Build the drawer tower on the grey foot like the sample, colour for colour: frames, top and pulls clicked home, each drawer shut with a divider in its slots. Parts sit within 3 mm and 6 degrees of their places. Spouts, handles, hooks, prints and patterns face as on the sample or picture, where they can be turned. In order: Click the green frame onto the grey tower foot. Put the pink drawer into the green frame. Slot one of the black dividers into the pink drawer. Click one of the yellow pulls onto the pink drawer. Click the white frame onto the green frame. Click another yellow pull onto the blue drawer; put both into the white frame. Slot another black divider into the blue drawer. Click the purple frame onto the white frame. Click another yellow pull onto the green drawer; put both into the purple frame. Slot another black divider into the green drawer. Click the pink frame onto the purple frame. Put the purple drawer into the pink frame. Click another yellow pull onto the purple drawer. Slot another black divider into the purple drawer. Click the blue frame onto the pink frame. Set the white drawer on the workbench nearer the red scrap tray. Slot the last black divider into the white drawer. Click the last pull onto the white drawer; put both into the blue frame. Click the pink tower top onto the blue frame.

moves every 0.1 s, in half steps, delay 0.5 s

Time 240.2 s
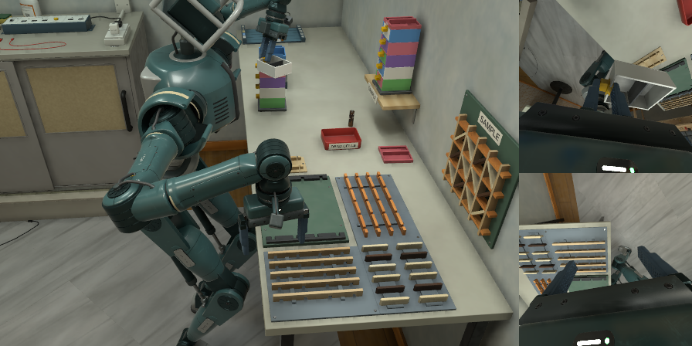C535 R504679437499600500403499474110e434650437 L503666655475593474566497425021e457646703

L499512606502450501500
L503522567502466501500
L503526533500482500500
L502522513500492500500
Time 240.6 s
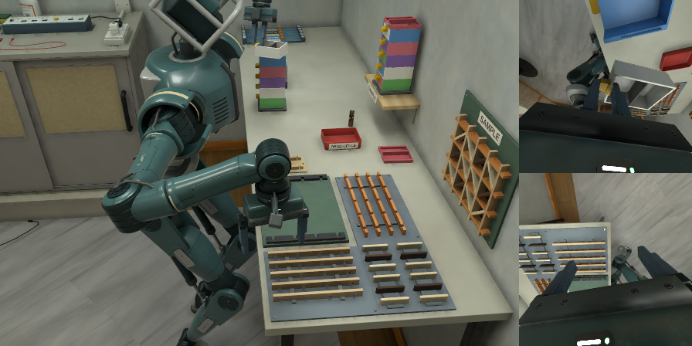C535 R504679436500600500403500474110e434650437 L497662684492593464595496468021e429630692

L503516504
hold
hold
hold
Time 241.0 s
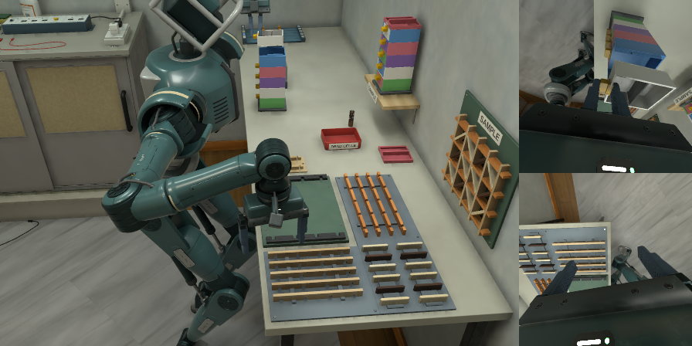C535 R504679437499600500403500474110e434650437 L496664702502593463600496497021e429630691

hold
hold
L500496504
L499492511499500497500
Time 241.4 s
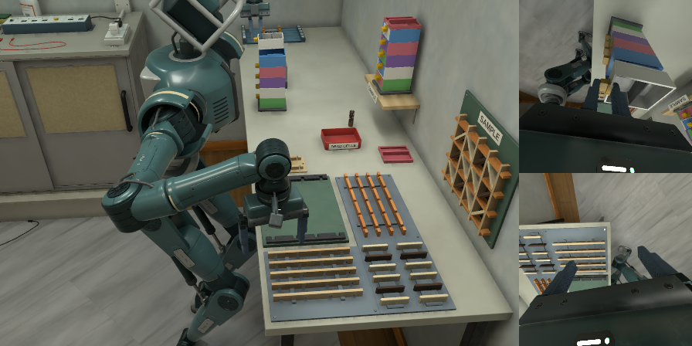C535 R504679437499600500403500474110e434650437 L496668704504593464600496500021e428631691

L499490515
L500490513
L502498510
L501508503
hold
L500504500
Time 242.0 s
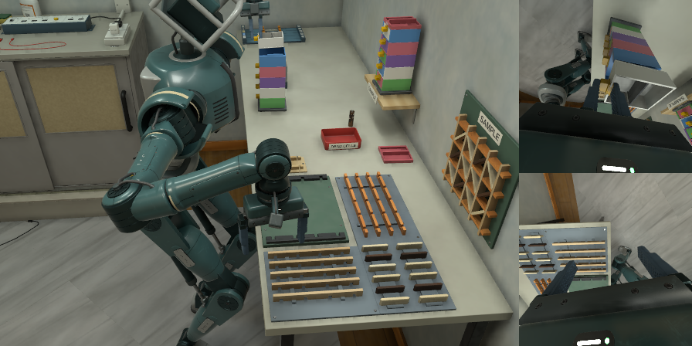C535 R504679437499600500403500474110e434650437 L496667706505593463600495501021e429631692

hold
hold
hold
L498500499500502500500
